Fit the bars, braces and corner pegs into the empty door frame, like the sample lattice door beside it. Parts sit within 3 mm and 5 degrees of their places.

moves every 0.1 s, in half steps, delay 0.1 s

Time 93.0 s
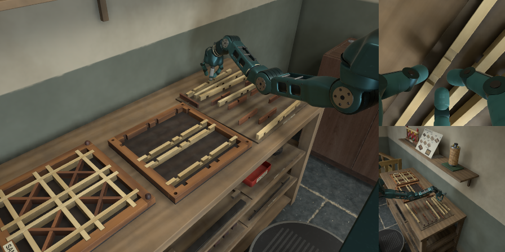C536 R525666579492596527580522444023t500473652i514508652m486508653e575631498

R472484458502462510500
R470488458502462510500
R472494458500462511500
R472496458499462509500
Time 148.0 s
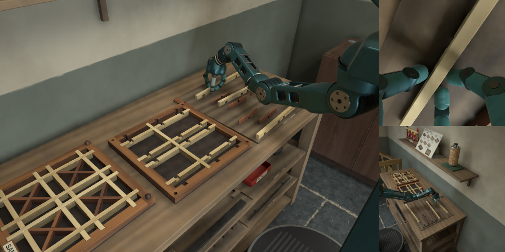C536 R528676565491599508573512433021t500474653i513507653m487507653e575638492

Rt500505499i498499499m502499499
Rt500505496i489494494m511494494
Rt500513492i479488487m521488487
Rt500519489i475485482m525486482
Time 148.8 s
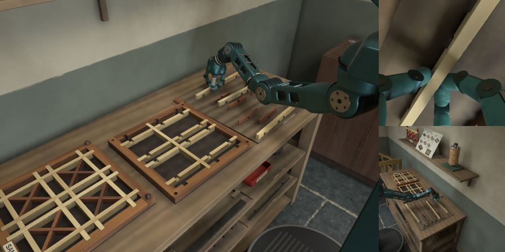C536 R528676565491599508573512433007t500478652i506503650m494503649e575638492

R500466500
R500454500
R500456500
R500466500
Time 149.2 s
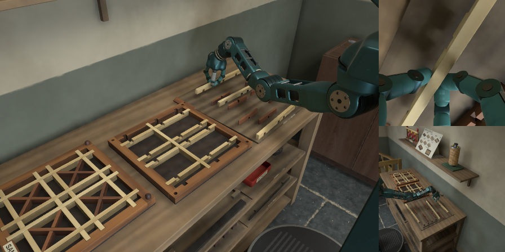C536 R528668565491599508573512433007t500478652i506503650m494503649e575635493

R500482500
R500492500
hold
hold
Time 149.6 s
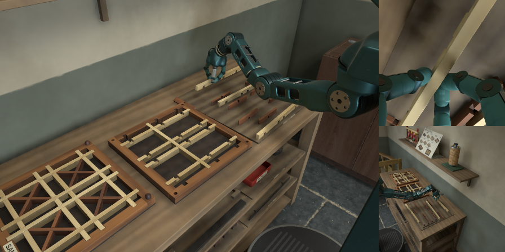C536 R528665565491599508573512433007t500478652i506503650m494503649e575633494

R494488483506496503500
R488476464510490504500
R477468434513480504500
R468466412510472501500
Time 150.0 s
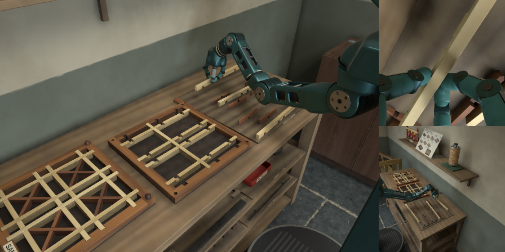C536 R526662561488599512576517437006t500478652i506503650m494503649e574638492

R464470396507466501500
R462474395506466500500
R462478395504466498500
R461480393503466497500
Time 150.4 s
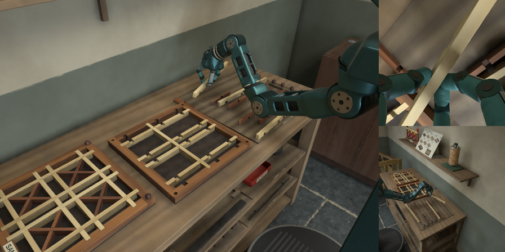C536 R519656540484598515588521457006t500478652i506503650m494503649e571647484

R461484393503464497500
R461486393503464497500
R462490392503464497500
R462492392501466499500
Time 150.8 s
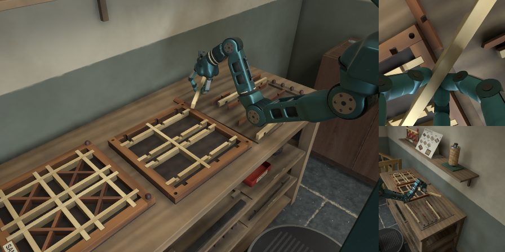C536 R511653518482597514596520481006t500478652i506503650m494503649e566651476

R461494393500466497500
R461496393501466496500
R461500393503464497500
R462502395503466497500
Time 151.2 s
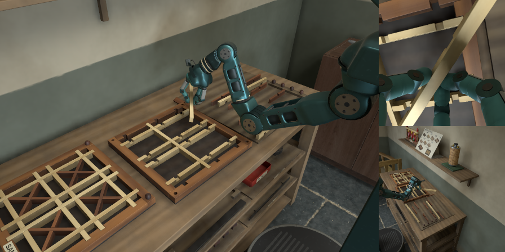C536 R502652495481598511598518506006t500478652i506503650m494503649e560654468

R462504395501466496500
R462506395501466496500
R462510395501466496500
R462510395501466496500
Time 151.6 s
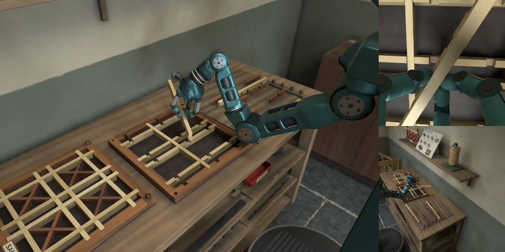C536 R495653473482598509594515530006t500478652i506503650m494503649e553655457

R462514395500466494500
R462516395500466494500
R461520396500466494500
R462524400501466493500
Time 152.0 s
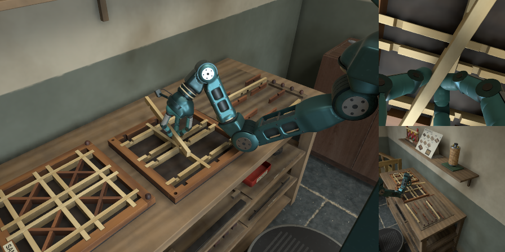C536 R487656451484599505584511552006t500478652i506503650m494503649e548655446

R468526414500472492500
R476526433500478492500
R485522455500486492500
R489518473500490492500
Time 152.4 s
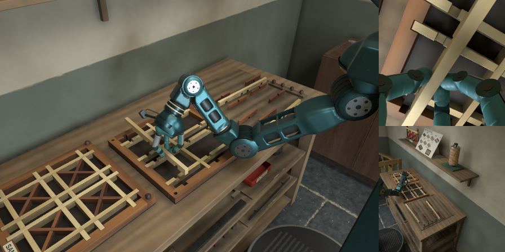C536 R481662434490599503573505568006t500478652i506503650m494503649e544654437

R495510487
hold
hold
hold
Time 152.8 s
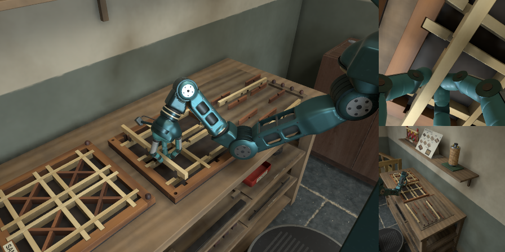C536 R480664431493600503572503570006t500478652i506503650m494503649e543653434

hold
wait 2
Re501496499
R500500500e504492498
Re507490498
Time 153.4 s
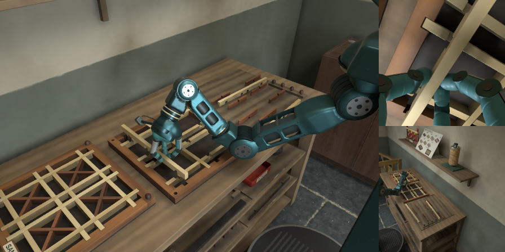C536 R480664431493600502572503570006t500478652i506503650m494503649e543653435

Re510490498
Re511488497
Re513486498
Re514482497
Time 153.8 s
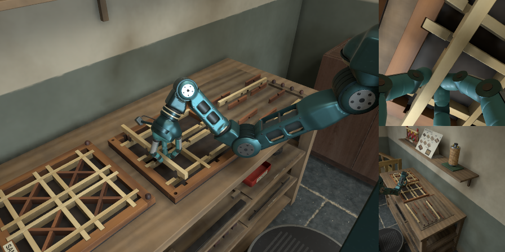C536 R480664431493600502572503570006t500478652i506503650m494503649e545650434

R500502500e517480497
Re517478497
Re517478497
Re517476497
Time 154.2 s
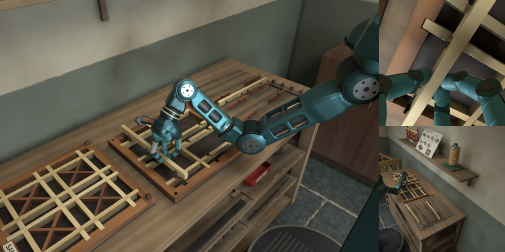C536 R480664431493600502572503570006t500478652i506503650m494503649e549646434

Re517474497
Re517474497
Re517474497
Re516472498
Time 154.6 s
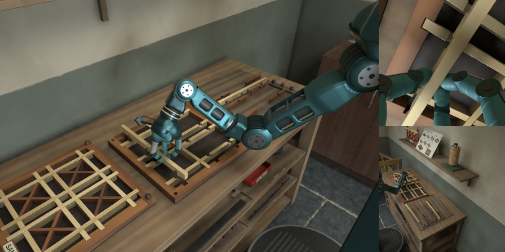C536 R480664431493600502572503570006t500478652i506503650m494503649e552641433

Re516470498
Re516470498
R500498500e514470497
Re513472498
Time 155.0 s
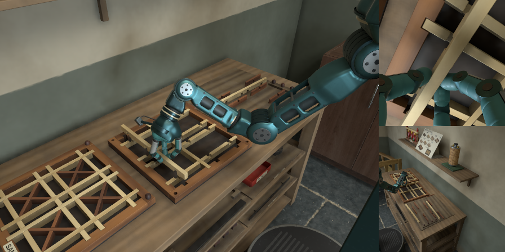C536 R480664431493600502572503570006t500478652i506503650m494503649e555635433

Re510476498
Re507480498
Re506484500
R501498501
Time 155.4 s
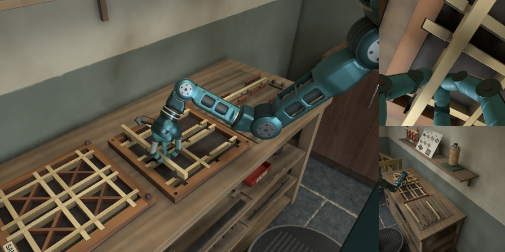C536 R480664431493600502572503570006t500478652i506503650m494503649e558630432

Re503490500
R500496500
hold
hold
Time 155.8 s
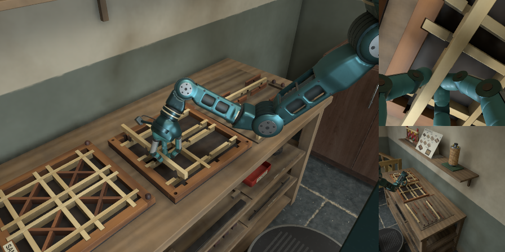C536 R480664431493600502572503570006t500478652i506503650m494503649e558627432

R500498500
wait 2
R499520501
R499540504499500501500
R500538503
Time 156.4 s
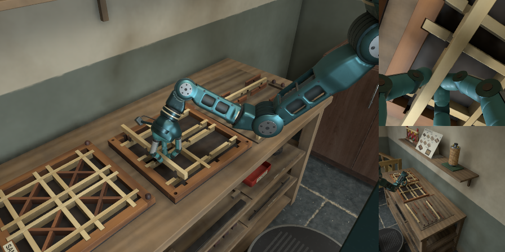C536 R480665431493600503572503570006t500478652i506503650m494503649e559628432

R501518501
R500512500
R500512500
R500508500
